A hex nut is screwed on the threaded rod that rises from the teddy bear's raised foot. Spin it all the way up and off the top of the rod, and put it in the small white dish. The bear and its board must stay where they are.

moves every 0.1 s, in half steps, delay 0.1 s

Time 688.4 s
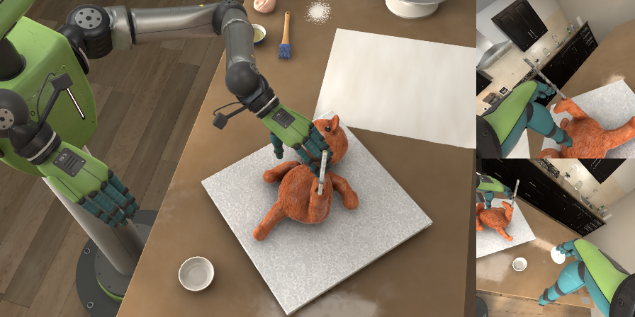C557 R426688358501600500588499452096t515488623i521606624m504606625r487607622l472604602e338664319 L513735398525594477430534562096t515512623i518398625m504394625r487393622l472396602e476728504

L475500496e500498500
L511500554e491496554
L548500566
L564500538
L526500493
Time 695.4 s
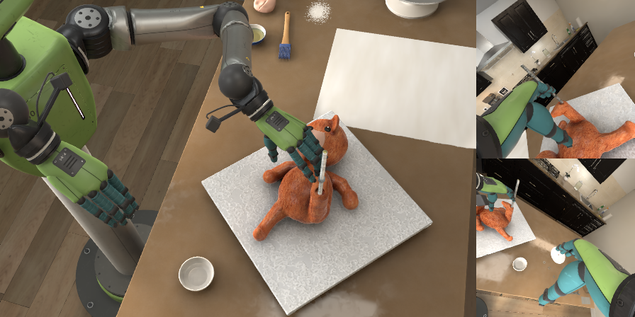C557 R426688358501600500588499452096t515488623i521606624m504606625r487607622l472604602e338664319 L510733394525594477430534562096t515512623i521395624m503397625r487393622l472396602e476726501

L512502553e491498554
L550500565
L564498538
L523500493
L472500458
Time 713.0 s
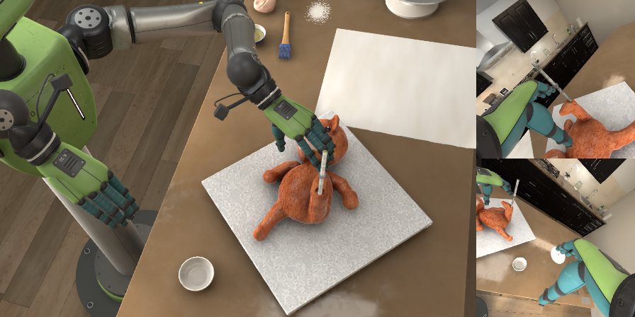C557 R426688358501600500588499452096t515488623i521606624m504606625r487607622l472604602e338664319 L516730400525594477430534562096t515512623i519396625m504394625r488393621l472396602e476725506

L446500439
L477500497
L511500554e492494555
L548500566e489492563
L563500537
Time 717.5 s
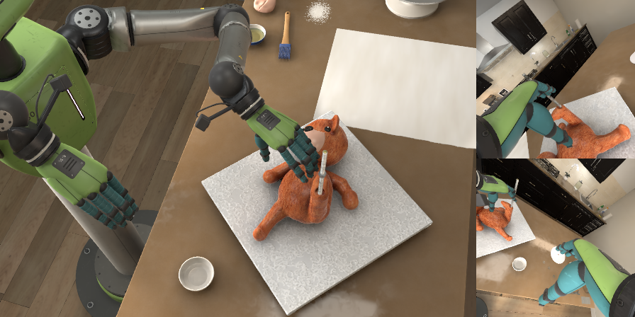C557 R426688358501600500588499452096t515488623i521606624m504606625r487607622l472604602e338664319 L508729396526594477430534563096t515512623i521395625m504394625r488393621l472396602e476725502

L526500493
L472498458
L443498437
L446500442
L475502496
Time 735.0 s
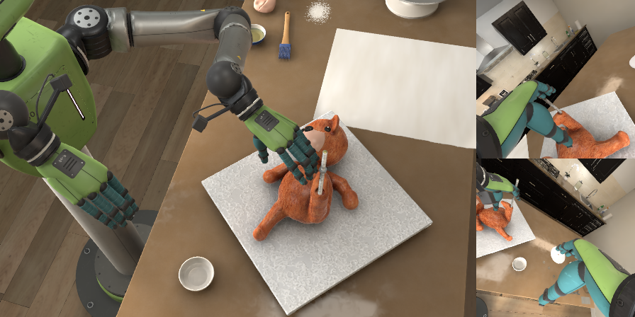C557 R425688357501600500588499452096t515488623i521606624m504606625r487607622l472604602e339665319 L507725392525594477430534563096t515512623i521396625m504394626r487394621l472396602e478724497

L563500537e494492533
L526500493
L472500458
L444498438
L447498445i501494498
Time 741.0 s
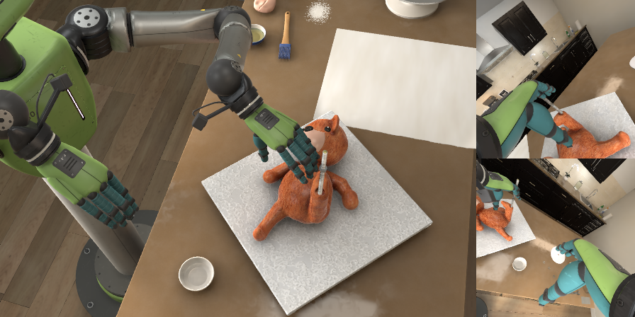C557 R426688357501600500588499452096t515488623i521606624m504606625r487607622l472604602e338664319 L507724392525594477430534563096t515512623i521394624m504394626r488393622l472396602e478723497

L563498540
L526498493
L474500456
L444500438
L448500443i502495499
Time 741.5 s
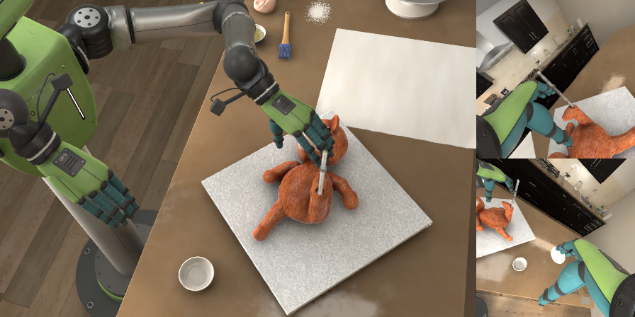C557 R426688358501600500588499452096t515488623i521606624m504606625r487607622l472604602e338664319 L513723397525594477430534563096t515512623i520398625m503394626r488393622l472396602e477723501

L475502496
L509500550i501500500r501497499
L549498567i499500500e490496561
L563500537i500499500e494494533
L526500493
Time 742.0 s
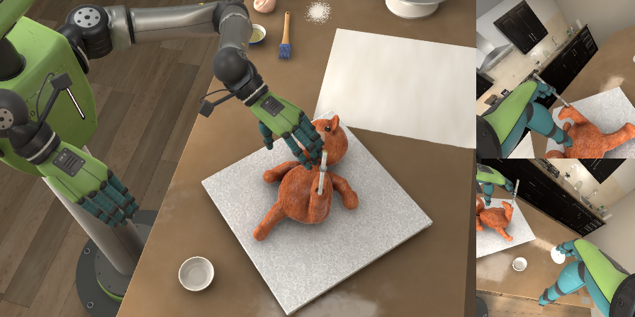C557 R426688358501600500588499452096t515488623i521606624m504606625r487607622l472604602e338664319 L511723400526594477430534563096t515512623i521395625m504394626r488393622l472396602e476723504

L474498459
L444498438
L446500442i501495498
L472502493i500497499
L510500551i500498499
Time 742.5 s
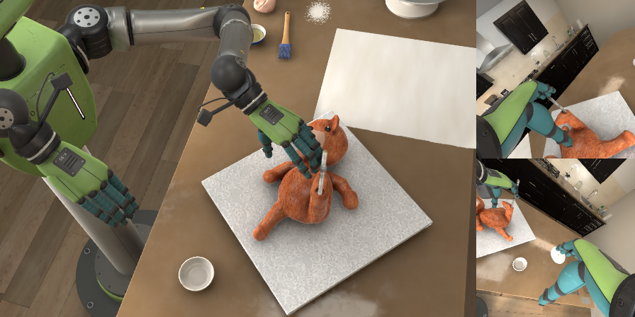C557 R426688358501600500588499452096t515488623i521606624m504606625r487607622l472604602e338664319 L507723391525594477430534562096t515512623i521396625m504394626r487395622l472396602e478723496

L549500567e490496561
L565500541
L526500493
L474500456
L444498438i501499500
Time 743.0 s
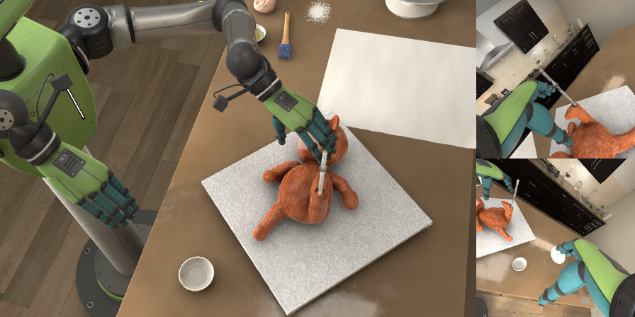C557 R426688358501600500588499452096t515488623i521606624m504606625r487607622l472604602e338664319 L516723400525594477430534563096t515512623i520396624m504394626r488393622l472396602e477722504

L446498442i502496499
L472502493i500499500
L509502550
L549500567e490496561
L564500538
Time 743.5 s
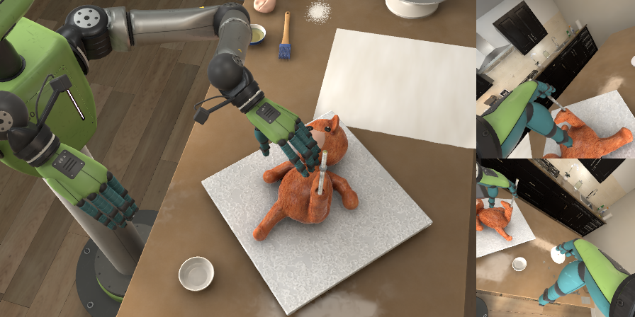C557 R425688357501600500588499452096t515488623i521606624m504606625r487607622l472604602e338664319 L508723396526594477430534563096t515512623i521394624m504394626r488393622l472396602e477723501

L523498490
L474498456
L444498438
L447500445i502495499
L471502492
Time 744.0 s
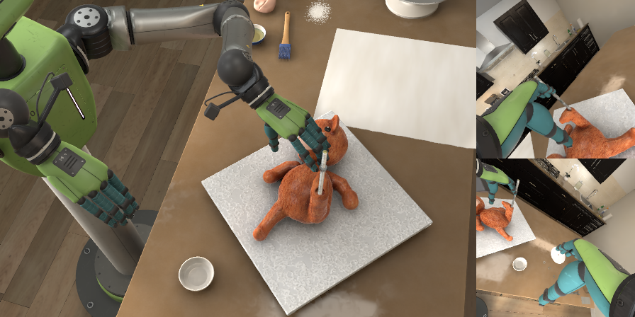C557 R426688358501600500588499452096t515488623i521606624m504606625r487607622l472604602e338664319 L511722395525594477429534562096t515512623i520396625m501399626r487393622l472396602e477723498

L509502550
L549500567i500499500e490496561
L568500543
L549498518
L518500506
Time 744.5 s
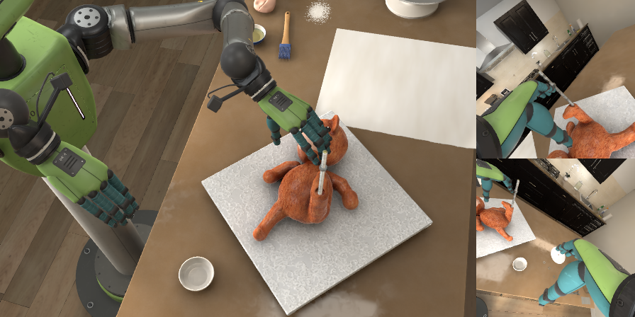C557 R426688358501600500588499452096t515488623i521606624m504606625r487607622l472604602e338664319 L515723401525594477430534563096t515512623i521395624m504394626r488393622l472396602e476722505

hold
hold
L477498474
L451494449
L441494436
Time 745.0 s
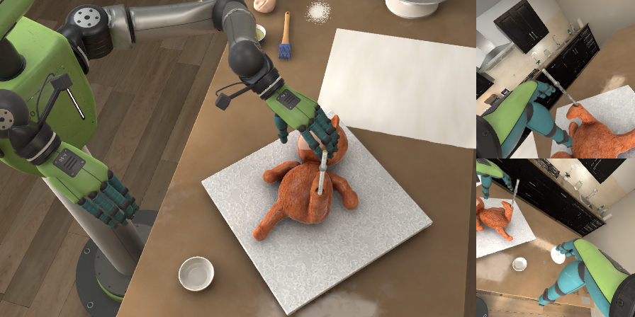C557 R426688358501600500588499452096t515488623i521606624m504606625r487607622l472604602e338664319 L516723400525594477430534563096t515512623i520395625m504394626r488393622l472396602e477722504

L448498443i502495499
L477502497i500499500m502496499
L511502554e492496555
L549500567
L564500538
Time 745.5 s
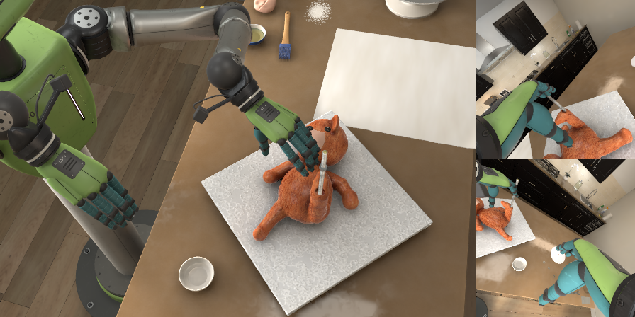C557 R426688357501600500588499452096t515488623i521606624m504606625r487607622l472604602e338664319 L508722396526594477430534563096t515512623i521394624m504393625r488393622l472396602e477722501

L526500493
L474498459
L444498438
L448500441i503496499
L475502496
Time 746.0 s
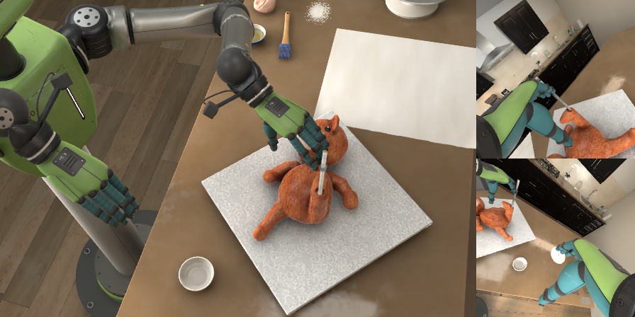C557 R426688358501600500588499452096t515488623i521606624m504606625r487607622l472604602e338664319 L510722394525594477430534562096t515512623i520395624m503397626r488393622l472396602e478722498

L509500553e493496553
L549498567
L564500538
L525502491
L472500458
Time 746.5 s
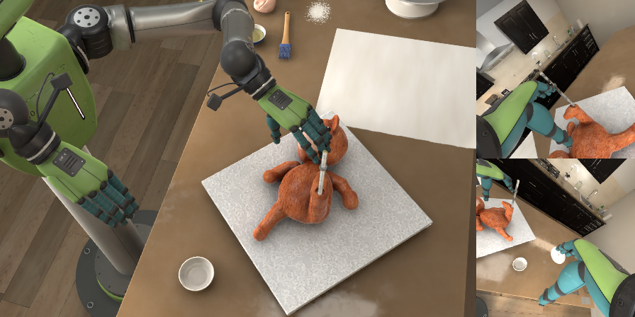C557 R426688358501600500588499452096t515488623i521606624m504606625r487607622l472604602e338664319 L515722401525594477430534563096t515512623i521394624m504393625r488393622l472396602e476722504

L444498435i502499500
L446500439i503495499
L475502496
L509500553e493496553
L548498566i500499500
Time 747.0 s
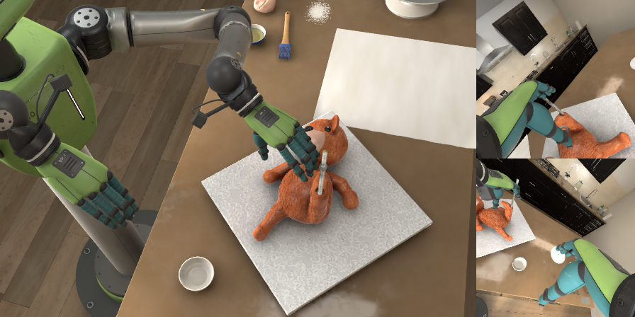C557 R425688357501600500588499452096t515488623i521606624m504606625r487607622l472604602e338664319 L507722392525594477430534563096t515512623i521395624m504393625r488393622l472396602e478722496

L563500537
L525502491
L475500457
L444498438
L446498442i503495499
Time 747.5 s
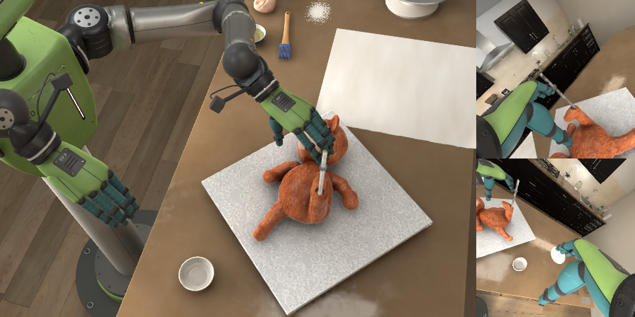C557 R426688358501600500588499452096t515488623i521606624m504606625r487607622l472604602e338664319 L513722398525594477429534562096t515512623i518398625m504393625r488393622l472396602e477722501

L474502495
L512500553e493496553
L549498564
L564500538i500499500
L525502491
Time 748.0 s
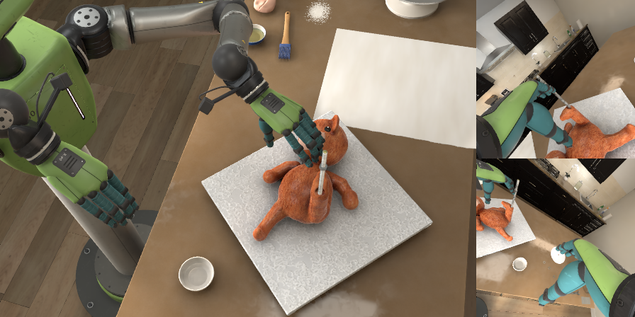C557 R426688358501600500588499452096t515488623i521606624m504606625r487607622l472604602e338664319 L511721400526594477430534563096t515512623i521395625m504393625r488393622l472396602e477722503

L474500459
L444498438
L446498442i503495499
L474502495i501498500
L510500551e493496553
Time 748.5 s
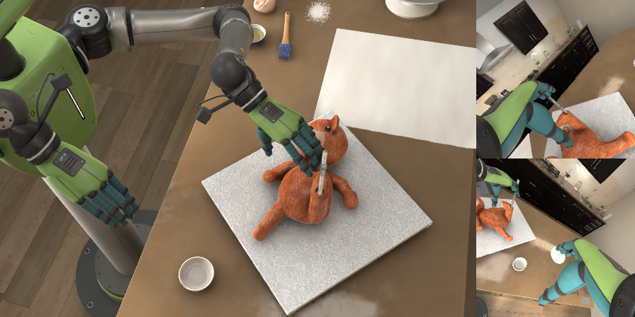C557 R426688358501600500588499452096t515488623i521606624m504606625r487607622l472604602e338664319 L507721391525594477430534562096t515512623i521394624m504394625r487395622l472396602e478722495

L549498567
L563500540i499500500
L526502493
L475500457
L444498438
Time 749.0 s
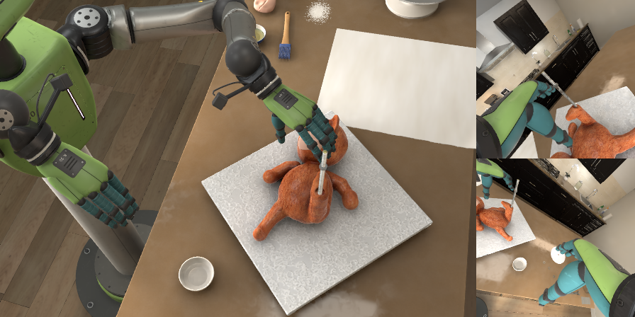C557 R426688358501600500588499452096t515488623i521606624m504606625r487607622l472604602e338664319 L516721400525594477430534563096t515512623i519395624m504393625r488393622l472396602e477722503

L444500438i505494499
L475502493
L509500553i501500500e493496553
L548498566
L564500538i499499500
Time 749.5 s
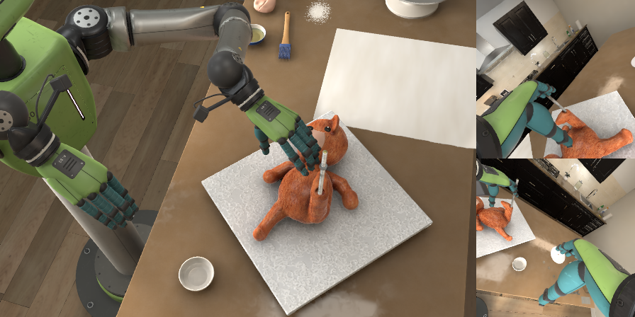C557 R426688357501600500588499452096t515488623i521606624m504606625r487607622l472604602e338664319 L508721396526594477430534563096t515512623i522395625m504393625r488393622l472396602e477722500

L525502491
L474500459
L444498438
L446498442i503495499
L475502496i501498500
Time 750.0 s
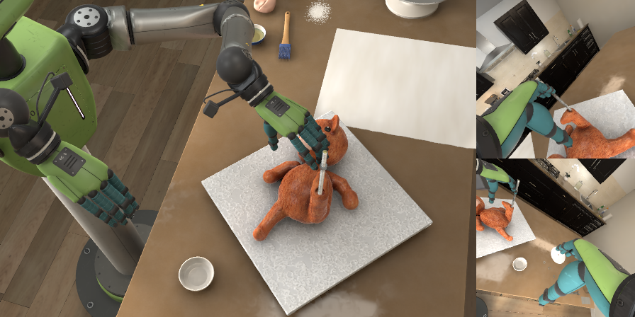C557 R426688358501600500588499452096t515488623i521606624m504606625r487607622l472604602e338664319 L510721394525594477429534562096t515512623i520395624m502398626r488393622l472396602e478722498

L512500553e493496553
L548498566
L563500537
L525502491
L472500458
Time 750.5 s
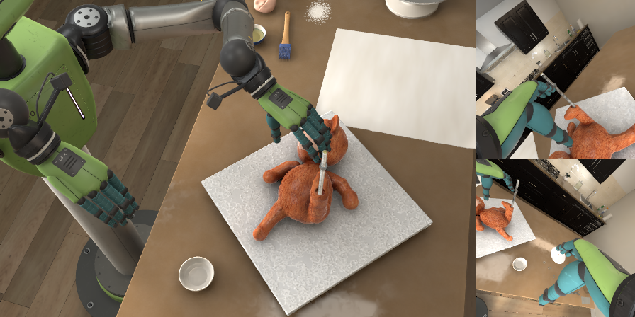C557 R426688358501600500588499452096t515488623i521606624m504606625r487607622l472604602e338664319 L515721401525594477430534563096t515512623i521394624m504393625r488393622l472396602e477722504

L443498437
L446500439i503496499
L475502493i501499500
L511500554e492496555
L548498566
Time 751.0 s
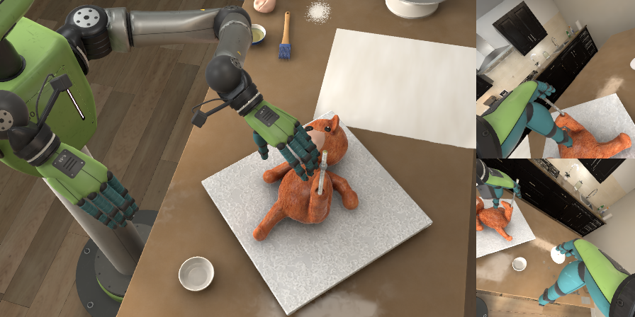C557 R425688357501600500588499452096t515488623i521606624m504606625r487607622l472604602e338664319 L507721392525594477430534563096t515512623i521394624m504393625r488393622l472396602e478722496

L564498538
L525502491
L474500459
L443500437
L441502436
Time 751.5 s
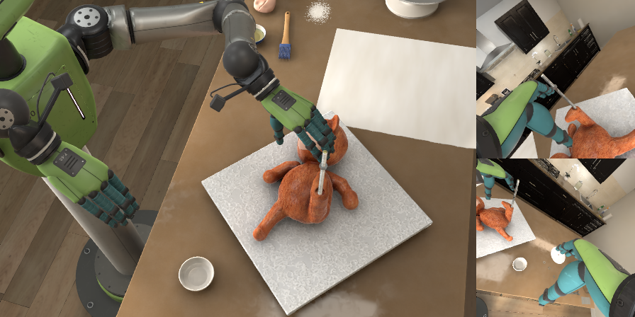C557 R426688358501600500588499452096t515488623i521606624m504606625r487607622l472604602e338664319 L514720399525594477429534562096t515512623i515399625m504393625r488393622l472396602e477722501

L473502492
L511500554e493496553
L548498566
L566498539
L526502493
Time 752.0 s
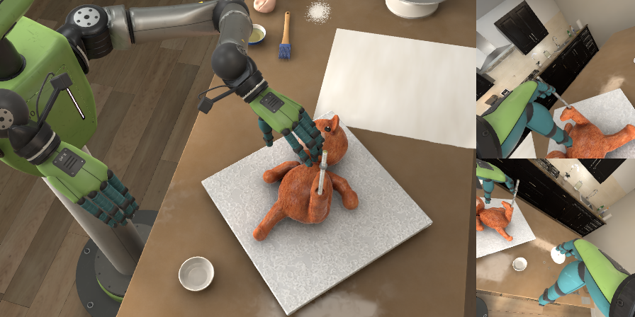C557 R426688358501600500588499452096t515488623i521606624m504606625r487607622l472604602e338664319 L511720400526594477430534563096t515512623i521394624m504393625r488393622l472396602e477721503

L474500459
L443500437
L443502437i503494498
L477502494i501499500
L512500553e493496553
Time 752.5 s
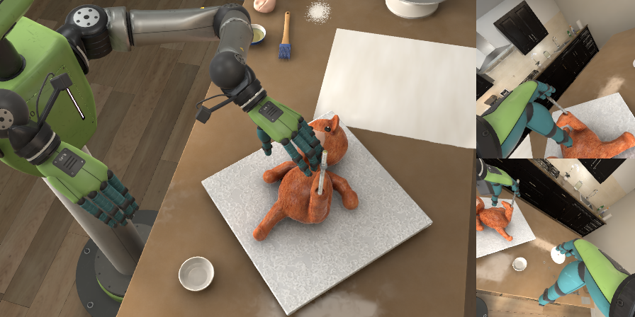C557 R426688358501600500588499452096t515488623i521606624m504606625r487607622l472604602e338664319 L507720391525594477430534562096t515512623i521395624m504394625r487395622l472396602e478722495

L548498566
L569498545
L548500517
hold
L500500503
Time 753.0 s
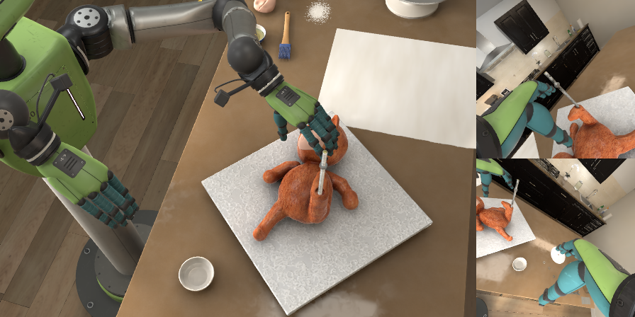C557 R426688358501600500588499452096t515488623i521606624m504606625r487607622l472604602e338664319 L517720402525594477430534563096t515512623i521394624m504393625r488393622l472396602e476721504

hold
L497502495
L477502474
L454502451
L444500438
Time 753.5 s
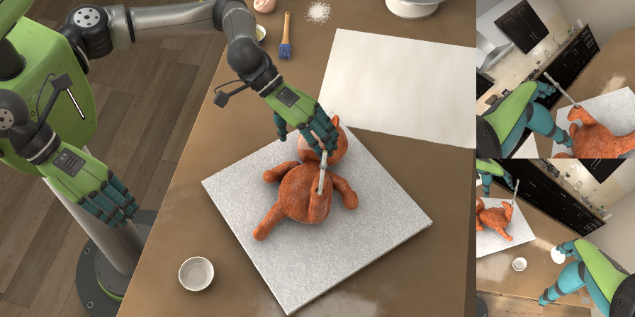C557 R426688358501600500588499452096t515488623i521606624m504606625r487607622l472604602e338664319 L516720400525594477430534563096t515512623i520396625m504393625r488393622l472396602e477722503

L449498445i501496499
L477500497
L512500553e492496555
L549498567500500500500
L565498541
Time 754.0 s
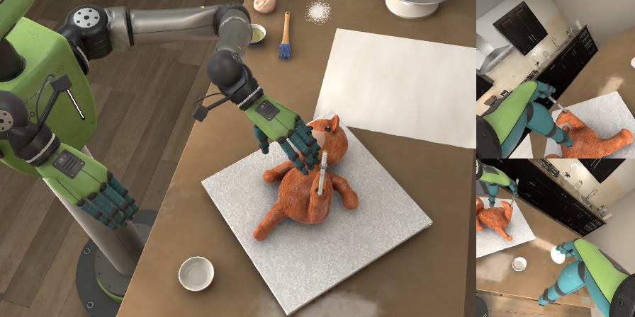C557 R426688358501600500588499452096t515488623i521606624m504606625r487607622l472604602e338664319 L508720396526594477430534563096t515512623i521394624m504393625r488393622l472396602e477722500

L525502491
L475500457
L446500439
L446498442
L475500496
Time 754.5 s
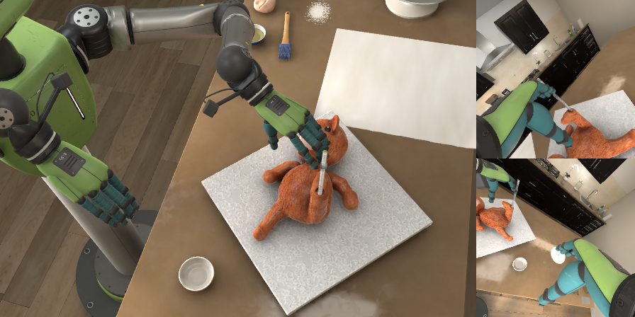C557 R426688358501600500588499452096t515488623i521606624m504606625r487607622l472604602e338664319 L510720394525594477429534562096t515512623i521396625m502397626r488393622l472396602e478722497

L510500551e493498553
L548500566i500499500e490496561
L565500541
L525500491
L474500456
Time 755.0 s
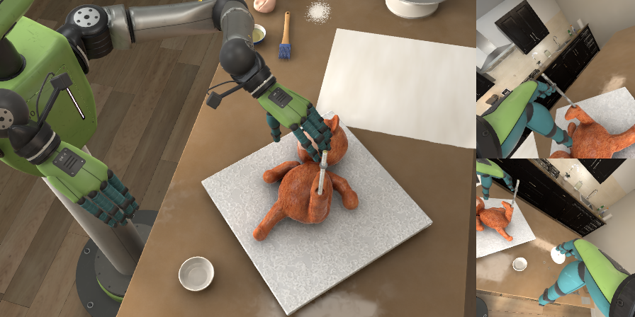C557 R426688358501600500588499452096t515488623i521606624m504606625r487607622l472604602e338664319 L515720401525594477430534563096t515512623i521394624m504393625r488393622l472396602e477721504

L444500438
L446498442
L475500496
L510500551
L548500566e490498561
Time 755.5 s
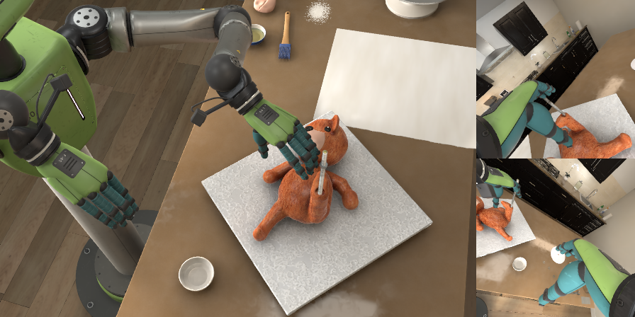C557 R425688357501600500588499452096t515488623i521606624m504606625r487607622l472604602e338664319 L507720392526594477430534562096t515512623i521394624m504393625r488393622l472396602e478722496

L566500539
L528500494
L472500458
L444498438
L448498443i503496499
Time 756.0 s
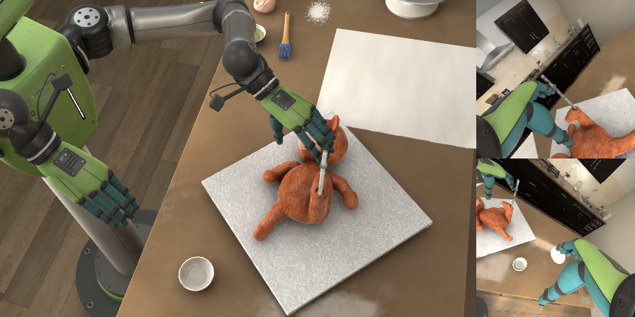C557 R426688358501600500588499452096t515488623i521606624m504606625r487607622l472604602e338664319 L513720398525594477430534562096t515512623i519397625m504393625r488393622l472396602e477721500

L474500495i501499500
L512500553
L548500566e490498561
L564500538
L525500491
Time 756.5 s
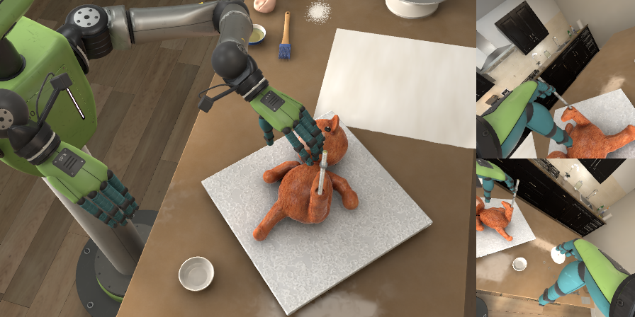C557 R426688358501600500588499452096t515488623i521606624m504606625r487607622l472604602e338664319 L512720400526594477430534562096t515512623i522394624m504393625r488393622l472396602e477721503

L472500458
L443500437i502499500
L446498442i502496499
L475500496
L510500551e493498553
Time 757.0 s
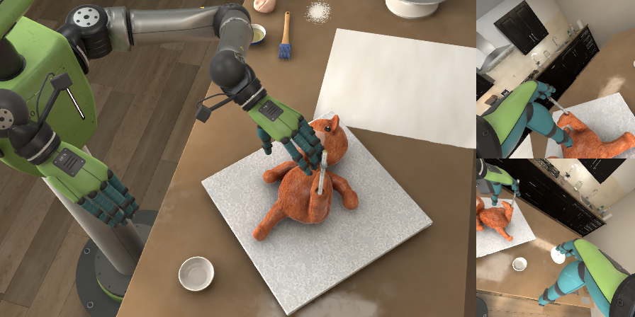C557 R426688358501600500588499452096t515488623i521606624m504606625r487607622l472604602e338664319 L507720391526594477429534562096t515512623i521394624m504394625r487395622l472396602e478721495

L549500567
L564500538
L526500493
L472500458
L443500437i502499500
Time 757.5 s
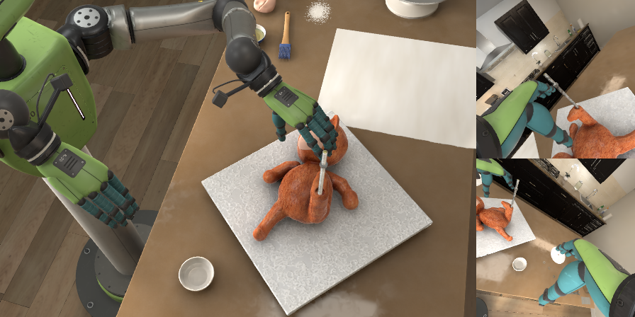C557 R426688358501600500588499452096t515488623i521606624m504606625r487607622l472604602e338664319 L516720400525594477430534562096t515512623i519395624m504393625r488393622l472396602e477721503

L443498440
L472500493
L512500553e492498555
L549500564e490496561
L564500538
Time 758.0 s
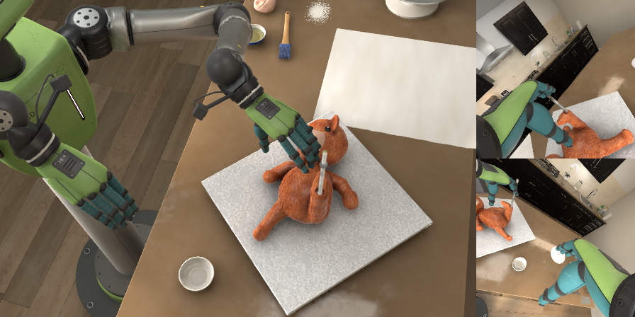C557 R426688358501600500588499452096t515488623i521606624m504606625r487607622l472604602e338664319 L508719397526594477430534562096t515512623i521394624m504393625r488393622l472396602e477721500

L526500493
L472498458
L444500438
L446500442i503496499
L474502495i501499500
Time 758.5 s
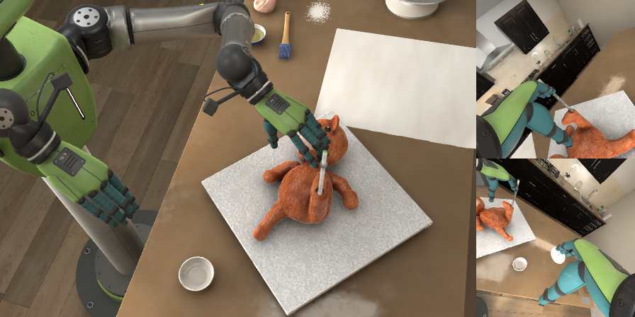C557 R426688358501600500588499452096t515488623i521606624m504606625r487607622l472604602e338664319 L510719394526594477429534562096t515512623i521395625m502398626r488393622l472396602e478721497

L510500551
L549500567
L564500538e494496533
L526500493i499500500
L472498458
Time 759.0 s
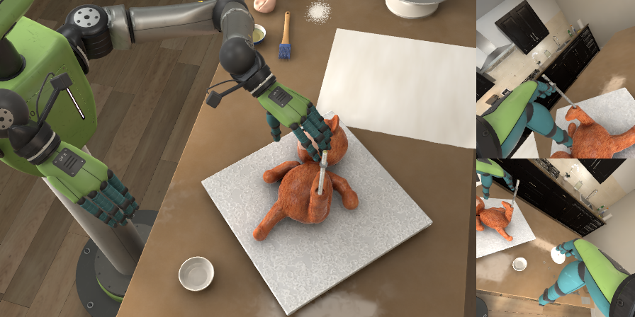C557 R426688358501600500588499452096t515488623i521606624m504606625r487607622l472604602e338664319 L515719401525594477430534563096t515512623i522394624m504393625r488393622l472396602e477721504

L444498438
L448498443i502496499
L474502495
L510502551
L549500564
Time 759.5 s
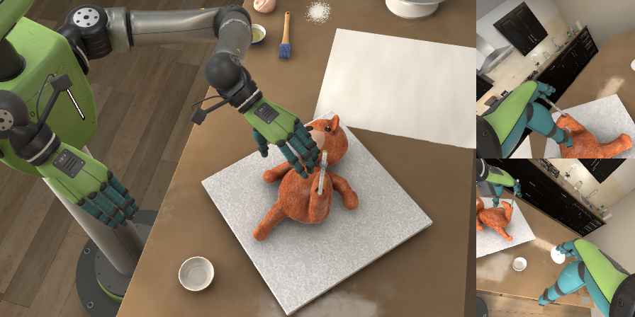C557 R425688357501600500588499452096t515488623i521606624m504606625r487607622l472604602e338664319 L507719392526594477430534562096t515512623i521395624m504393625r488393622l472396602e478721496

L564498538e494496533
L526500493e502492497
L472500458
L444500438
L446498442
